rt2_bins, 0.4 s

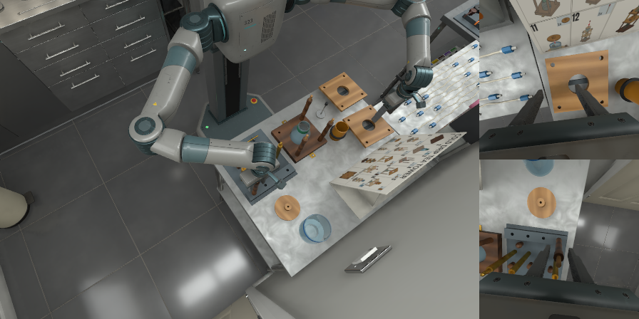R 599 -329 947, 0 0 -100, 0 -100 0, 46. L 633 364 873, 0 0 -100, -8 -100 0, 83. Base. Camera 805 -566 1901, -31 23 -92, 56 83 2

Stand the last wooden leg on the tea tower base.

0 128 128 128 128 128 128 231 128 128 128 128 128 128 91 128 128 128
